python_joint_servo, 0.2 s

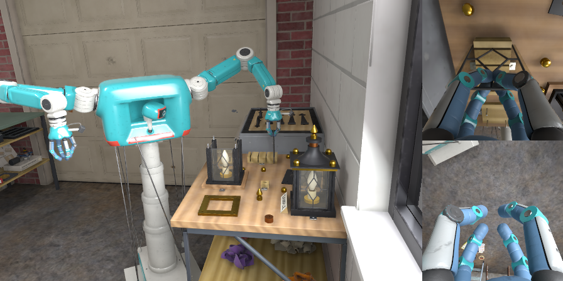R joints 70 100 -66 132 -78 81 -64, 317 -377 226, 0 0 -100, 40 -92 0, 22, tips 0 -18 123, 18 0 124, 0 18 124, -17 0 123. L joints 48 121 -80 113 -73 56 13, 249 597 148, -1 1 -100, 98 22 -1, 4, tips 0 8 123, 8 0 123, 0 -10 123, -10 0 123. Torso joints 526. Base. Camera 1685 -244 645, -90 32 -30, 35 94 -6
right.servo_j([1.228, 1.744, -1.154, 2.311, -1.359, 1.421, -1.124])
right.gripper.move(0.022)
right.move_thumb(0.000, -0.018, 0.123)
right.move_index(0.018, 0.000, 0.124)
right.move_middle(0.000, 0.018, 0.124)
right.move_ring(-0.017, 0.000, 0.123)
left.servo_j([0.838, 2.113, -1.390, 1.969, -1.280, 0.986, 0.220])
left.gripper.move(0.004)
left.move_thumb(0.000, 0.008, 0.123)
left.move_index(0.008, 0.000, 0.123)
left.move_middle(0.000, -0.010, 0.123)
left.move_ring(-0.010, 0.000, 0.123)
torso.move(0.526)
base.move(0.000, 0.000, 0.000)

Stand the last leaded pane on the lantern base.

right.move_ring(-0.018, 0.000, 0.123)
left.gripper.move(0.000)
left.move_thumb(0.000, -0.009, 0.112)
left.move_index(-0.017, 0.000, 0.107)
left.move_middle(0.000, 0.012, 0.107)
left.move_ring(0.012, 0.000, 0.107)
